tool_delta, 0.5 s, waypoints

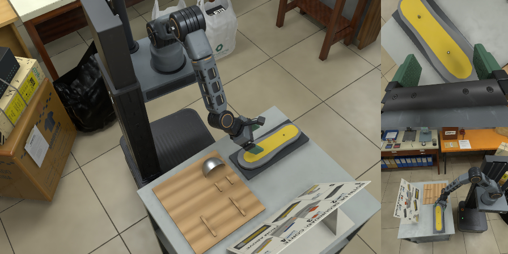R 180 1182 778, 70 71 1, 4 -1 -100, 94. Base. Camera 1301, -4 81 58, 100 5 0

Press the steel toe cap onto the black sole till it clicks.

R442530431457493548500 B500500500
